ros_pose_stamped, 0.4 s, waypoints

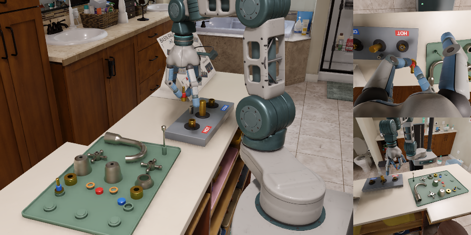R 428 -309 175, 0 0 -100, 74 67 0, 9, tips 0 -14 157, 98 0 156, 0 14 157, -97 0 156. Base. Camera 83 696 589, 31 -85 -43, -94 -34 -1
pose: {position: {x: 0.4280, y: -0.3090, z: 0.1755}, orientation: {x: -0.405, y: -0.914, z: -0.001, w: 0.002}}
gripper: {position: 0.0092}
thumb: {thumb_x: 0.0000, thumb_y: -0.0142, thumb_z: 0.1567}
index: {index_x: 0.0976, index_y: 0.0000, index_z: 0.1557}
middle: {middle_x: 0.0000, middle_y: 0.0139, middle_z: 0.1569}
ring: {ring_x: -0.0971, ring_y: 0.0000, ring_z: 0.1559}
base: {forward: 0.0000, left: 0.0000, turn_left: 0.000}

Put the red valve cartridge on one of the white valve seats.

pose: {position: {x: 0.4111, y: -0.3514, z: 0.1205}, orientation: {x: -0.418, y: -0.909, z: 0.001, w: 0.001}}
gripper: {position: 0.0000}
thumb: {thumb_x: 0.0000, thumb_y: -0.0083, thumb_z: 0.1534}
index: {index_x: 0.0984, index_y: 0.0000, index_z: 0.1558}
middle: {middle_x: 0.0000, middle_y: 0.0035, middle_z: 0.1515}
ring: {ring_x: -0.0976, ring_y: 0.0000, ring_z: 0.1558}
base: {forward: 0.0001, left: 0.0000, turn_left: 0.000}
